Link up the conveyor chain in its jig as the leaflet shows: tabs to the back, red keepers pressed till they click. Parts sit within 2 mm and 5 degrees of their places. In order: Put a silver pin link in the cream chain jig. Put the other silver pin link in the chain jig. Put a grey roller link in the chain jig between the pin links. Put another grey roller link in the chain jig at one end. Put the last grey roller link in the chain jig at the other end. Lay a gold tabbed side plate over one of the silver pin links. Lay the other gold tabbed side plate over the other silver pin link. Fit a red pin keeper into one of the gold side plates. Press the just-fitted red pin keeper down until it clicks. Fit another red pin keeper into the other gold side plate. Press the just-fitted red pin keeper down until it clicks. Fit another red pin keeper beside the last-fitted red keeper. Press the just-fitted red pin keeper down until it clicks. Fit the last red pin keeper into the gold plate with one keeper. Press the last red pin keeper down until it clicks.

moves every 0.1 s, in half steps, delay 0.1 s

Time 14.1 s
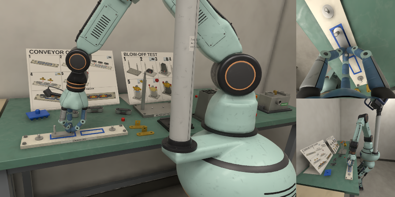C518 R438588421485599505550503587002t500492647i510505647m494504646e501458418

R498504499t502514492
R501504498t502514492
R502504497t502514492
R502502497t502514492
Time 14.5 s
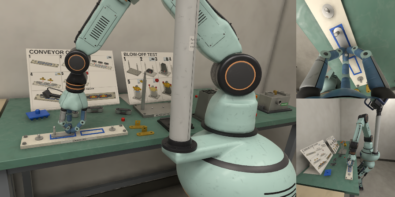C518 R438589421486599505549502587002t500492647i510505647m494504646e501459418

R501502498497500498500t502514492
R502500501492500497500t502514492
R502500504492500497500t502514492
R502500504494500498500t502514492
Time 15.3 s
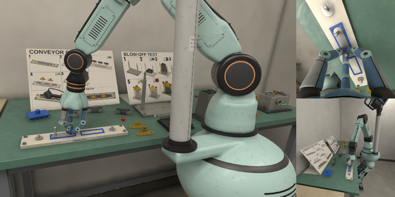C518 R438590421488599499549507587002t500491646i510505647m494504646e500460420

R500500500t502514492
Rt502514492
Rt502511494i485489490m508496495
Rt501504498i495496497m503499498
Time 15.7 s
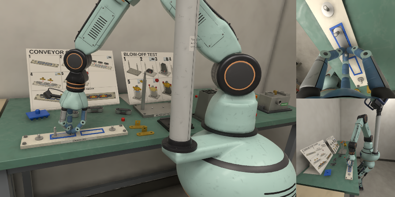C518 R438590421488599499549507587002t500491646i510505647m494504646e500460420

Rt500499500i501500500m499501500
Rt500497500i503501500m497502500
Rt500495500i504502500m496502500
Rt500492499i506503499m492504500
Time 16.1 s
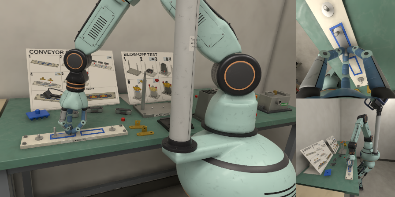C518 R438590421488599499549507587007t500489647i512507647m492505646e500460420

Rt500494500i504502500
Rt500497500i501501499
Ri499500500
hold
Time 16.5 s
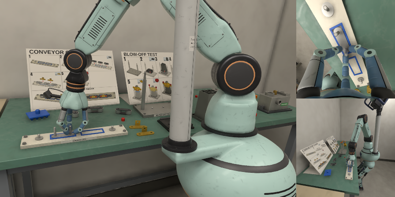C518 R438590421488599499549507587019t500482646i515509646m485509646e500460420

hold
R500484500i501500500
R502462504
R513436520501506498500
R523418542498512499500
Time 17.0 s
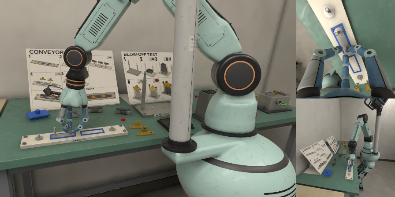C518 R438584422488599499550507587020t500482646i516509647m485509646e505455420

R538418569497518498500
R550428590497522498500
R554434598498524496500
R555434599498526496500
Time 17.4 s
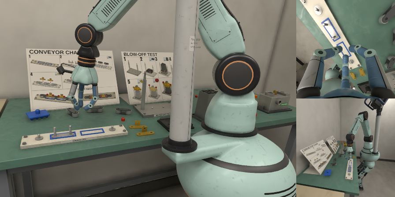C518 R446569435489599499560508580020t500482646i516509647m484509646e517448424

R557432601498526496500
R560434600498526496500
R561436599498526496500
R564436598499526494500
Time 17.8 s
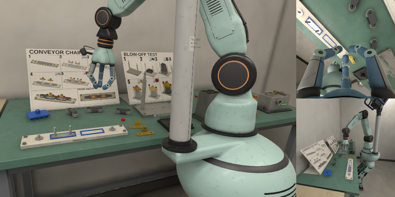C518 R458554456490600498574508567020t500482646i516509647m484509646e530442428

R570440596501526496500
R578450592501526496500
R587460591499526494500
R591470592499526494500
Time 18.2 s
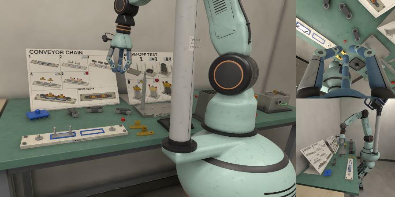C518 R476540479492600499587507549020t500482646i516509647m484509646e542439430

R596478592499528494500
R596484588501526496500
R601486589501526496500
R599488588500526497500
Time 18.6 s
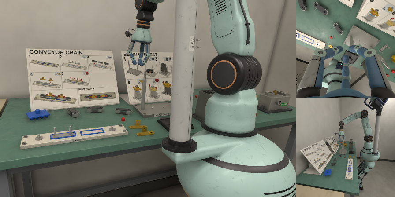C518 R498536498494600499595506530020t500482646i516509647m484509646e548439434

R601494589500526497500
R602502587501526496500
R606514582501528496500
R606526572501528496500
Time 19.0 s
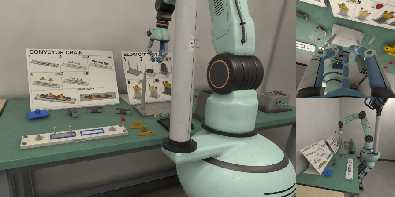C518 R517534514495600499599505513020t500482646i516509647m484509646e550440439

R607548561501526496500
R599568548501524496500
R589590528501522496500
R575606507501518496500
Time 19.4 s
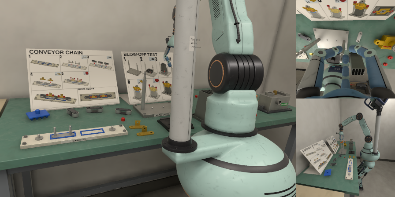C518 R542546528497600499600503492020t500482646i516509647m484509646e555446452

R563616490501516496500
R555616484502514497500
R548606483502510497500
R539588485501508498500
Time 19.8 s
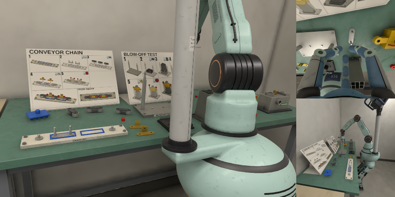C518 R556571526499600499598501480020t500482646i516509647m484509646e558452461

R526560489501506498500
R516538492501504498500
R509518494
R504508498
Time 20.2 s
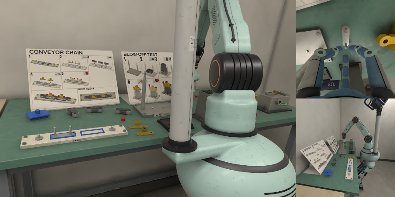C518 R561582523500600500597500477020t500482646i516509647m484509646e560455465

hold
hold
hold
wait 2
R497510498
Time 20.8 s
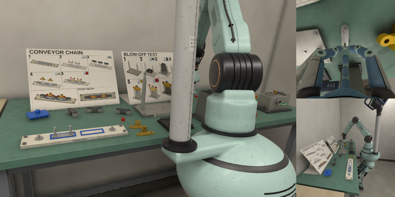C518 R561583523500600500597500477020t500482646i516509647m484509646e560455465

R495520496
R497530498
R498536499
R500534500
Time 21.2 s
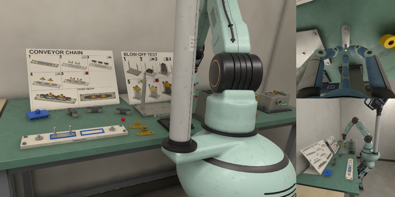C518 R560587523500600500597500477020t500482646i516509647m484509646e559457467

R500524500
R501512498
R500504500
hold
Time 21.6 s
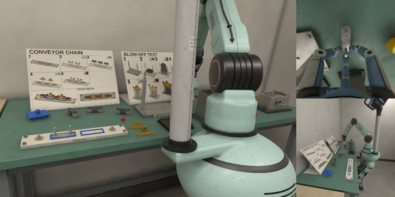C518 R560592523500600500597500477020t500482646i516509647m484509646e559460470

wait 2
Rt500505500i495498500m504498500
hold
Rt500505500i495498500m504498500
Rt500505500i495497500m504498500
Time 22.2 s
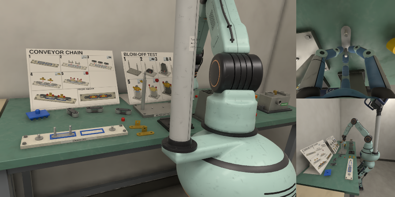C518 R560592523500600500597500477014t500486647i513508647m487508646e559460470

Rt500505500i495497500m504498500
Rt500505500i495497500m504498500
Rt500500499i499500499m504497500
Rt500504498i494497497m504497498
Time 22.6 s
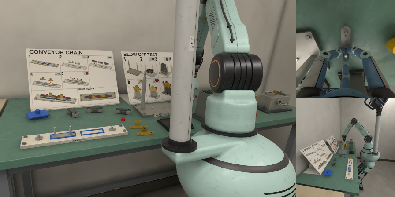C518 R560592523500600500597500477005t500490647i509505648m490506647e559460470

Rt500509495i488493492m511494493
Rt500511494i486492491m512493491
Rt500510495
Ri487492492
Rm512494493
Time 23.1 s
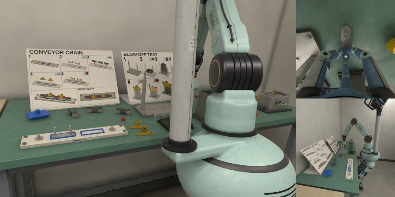C518 R560592523500600500597500477003t500491646i508505646m491505646e559460470

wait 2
R500482500
R498460499
R491426498500496500500
R481398498500490500500
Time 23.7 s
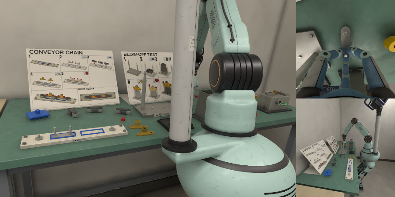C518 R560586523500600500597500477003t500491646i508505647m491505646e559455465

R469382501500482500500t500511494i486491491m513493492
R462378501497478500500t500512493i484490489m515492490
R458374503497476500500t500513493i482489488m517491489
R454374501499474502500
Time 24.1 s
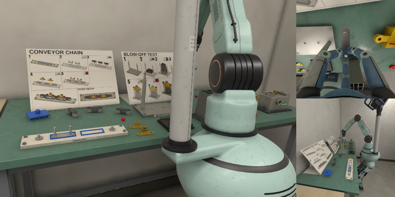C518 R553560523500600500600500490002t500492646i508505647m492505646e557445451

R448376493499472502500
R442386481499470502500
R428404463499466502500
R415424443499462502500
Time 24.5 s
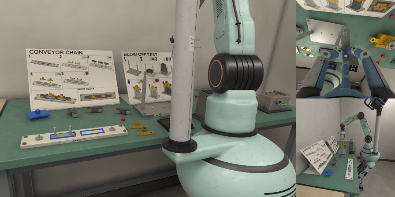C518 R541535520499600500599501512002t500492646i508504646m492505646e555439439

R406452426499462502500
R402480414498462503500
R406506409499464504500
R408522406500468503500
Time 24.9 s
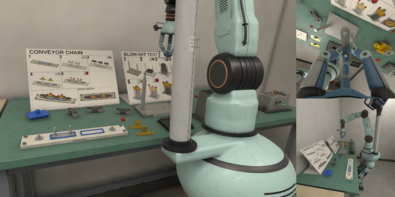C518 R523526506499600499593501536002t500492646i508504646m492505646e554436430

R412530404499468502500
R414534405498468503500
R411536405499470504500
R414538405499470504500
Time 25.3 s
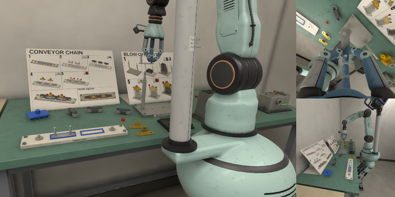C518 R504532486498600499581502558002t500492646i508504646m492505646e554435423

R417546404498468503500
R423554409496468505500
R430570414498466506500
R439584419501464506500
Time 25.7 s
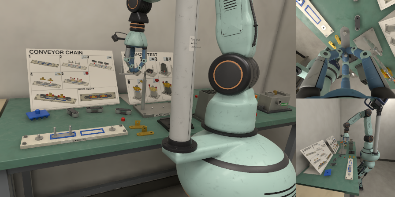C518 R486542466497600498565503576002t500492646i508504646m492505646e549435423

R440594420499460504500
R444598422499460504500
R447600425501462506500
R450596427501462506500
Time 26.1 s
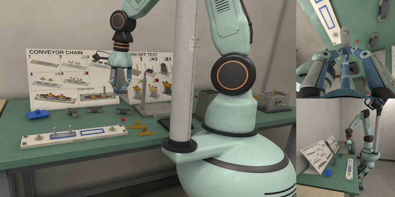C518 R471563447495600498538504592002t500492646i508504646m492505646e531441426

R454584435500466503500
R461572445500472503500
R472550461500480503500
R484532475500486503500
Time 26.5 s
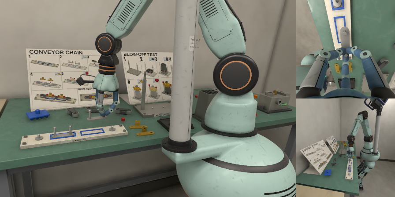C518 R462580434495600497515503599002t500492646i508504647m492505646e516449426

R492516487i482490488m516492490
R498508496499498502500
hold
hold
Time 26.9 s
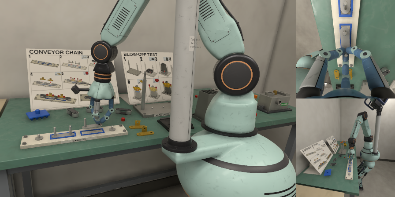C518 R460583431494600497511503599002t500492646i508504647m492505646e514450425

hold
hold
hold
R500508500496504502500
R500516500492508501500
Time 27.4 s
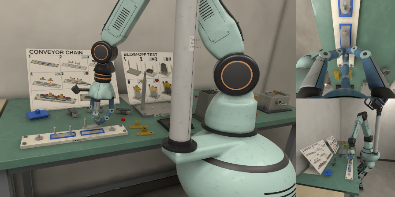C518 R460584431493600496512505599002t500492646i508504647m492505646e514450426

R499520502490508500500
R497520500490506500500
R500512500494504501500
hold
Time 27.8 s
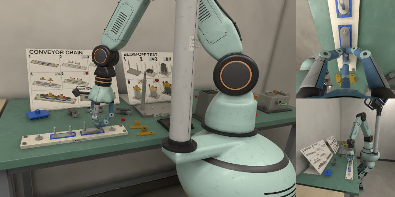C518 R460588431493599490516511598002t500492646i508504647m492505646e512452428

hold
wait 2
R501502498
R501504498
R501506498
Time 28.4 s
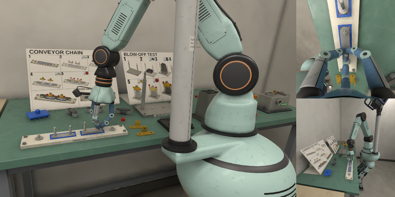C518 R460588431493599490517511598002t500492646i508504647m492505646e511453428

R500504500
R499502502
R499502504
R500502503503500502500
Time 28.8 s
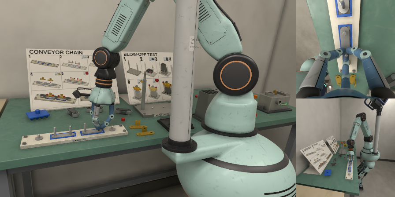C518 R460589431493599490517511598002t500492646i508504647m492505646e511453429

R503502500506500505500
R504500498508500503500
R504500498506500502500
Ri481491488
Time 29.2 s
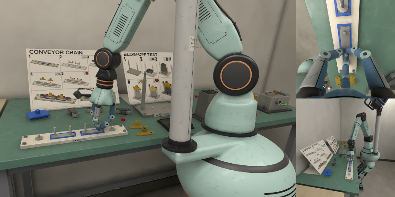C518 R461589431490599494516508598002t500492646i508504647m492505646e511453428

R500502497503500502500
R500502497
hold
hold
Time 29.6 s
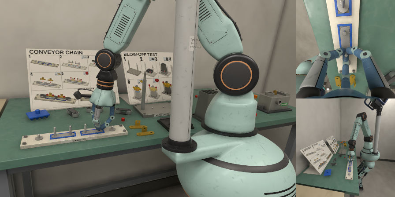C518 R461589431489599496516506598002t500492646i508505647m492505646e511452427

R500496500498502496500
R497492500495502494500
R496492499493500492500
R496496499493500492500
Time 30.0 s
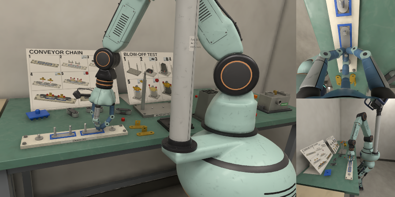C518 R461589431492600494517507598002t500492646i508505647m492505646e511452427

R497498500495500494500
hold
hold
hold
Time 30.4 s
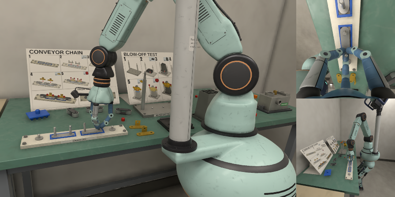C518 R460588431496600491518510598002t500492646i508505647m492505646e510453428

hold
R499500502499500504500
R500502503500498507500
R502504501
R502504501
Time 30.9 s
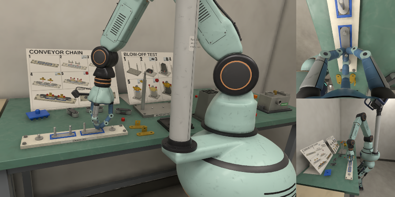C518 R460588431493599491517510598002t500492646i508505647m492505646e511453428

R499502502
R498502503
R500502503503500502500
R503500500508500503500
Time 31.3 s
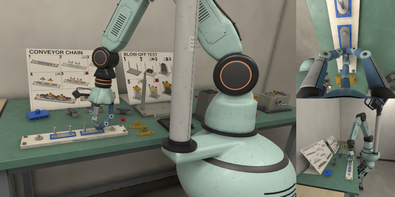C518 R460589431493599491516510598002t500492646i508505647m492505646e511453428

R504500498508500503500
R503500500505500504500
R501502498503500502500
R500502497504500501500
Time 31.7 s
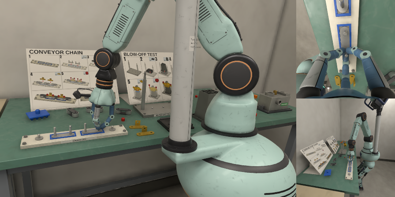C518 R461589431490599496516506598002t500492646i508505647m492505646e511452427

R500502497
hold
hold
Rt501510495i485492491m511493493
Rt500503498i495497497m504498498
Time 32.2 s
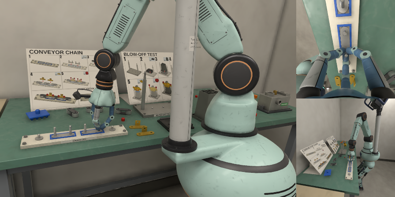C518 R460589431490599497516504599004t500491646i509505647m491506646e511452426

Rt500499500i501501500m499501500
Rt500497500i503502500m498502500
Rt500495500i504502500m496502500
Rt500492500i506504499m493504500
Rt500494500i505503499m495502500
Ri503501500
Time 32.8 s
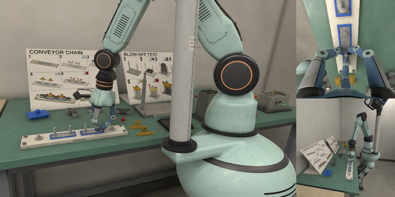C518 R460590431490599497516504599018t500483646i515509646m485509646e511452427

Rm500500501
Rm500500501
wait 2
R500484500t500490500i508505500m492505500
R499464504
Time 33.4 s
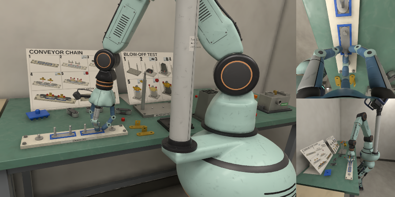C518 R460588431490599497516504599023t500480646i517509647m483510647e512452426

R494440521501500498500
R486424542502500497500
R476434575505504494500
R469458604507510490500
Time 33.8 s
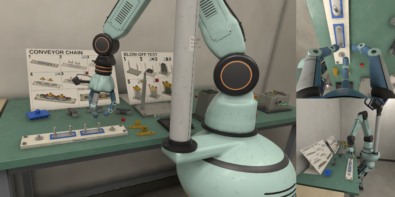C518 R458574440492600499517502598038t500473646i524513647m477514647e519447427

R468488621508518489500
R475512622510522490500
R481530621510524490500
R482540614512522491500
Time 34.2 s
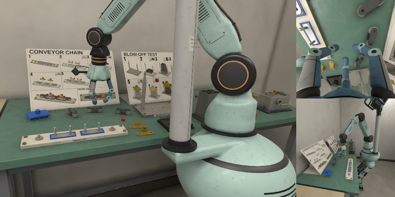C518 R453575467500600505532495595038t500473646i524514647m477514647e512455437

R484542601512518491500
R487538583509514494500
R491528558507510498500
R493518535506508499500
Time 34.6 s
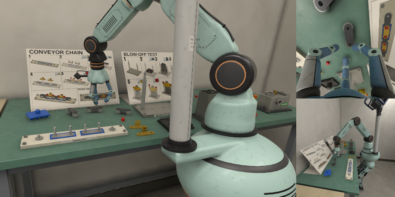C518 R450582484506599510541488590038t500473646i524514647m477514647e507464444

R497508518
hold
R500502500
R500502500
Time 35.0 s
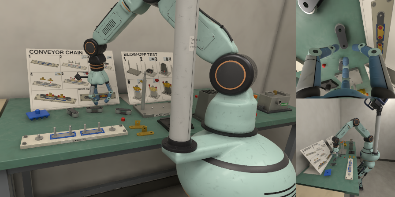C518 R450584488506599512543486589038t500473646i524514647m477514647e505467446

hold
hold
hold
R500512500
R501524498
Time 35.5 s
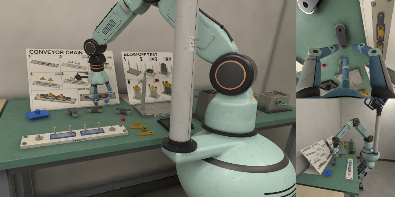C518 R450584488506599512543486589038t500473646i524514647m477514647e505467446

R503536500
R503540500500502500500
R500536500
R500528500
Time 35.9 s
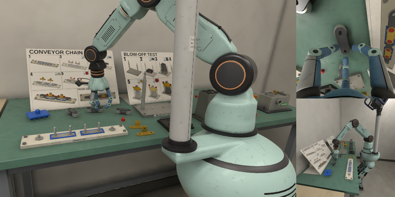C518 R450592488507599512544486589038t500473646i524514647m477514647e503471448

R500514500
R501506498
hold
Rt500499501
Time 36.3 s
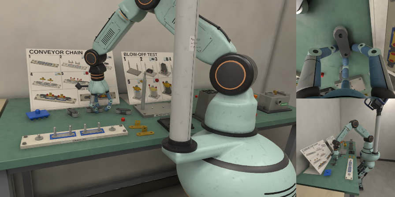C518 R450594488506599512544487589038t500474646i524514647m477514647e502473448

hold
Rt500498502
hold
R502504501
Rt500504501i496498500m505497500
Rt500505500
Rt500506500i496498500m505497500
R502504501501500498500t500505500i496498500m505497500
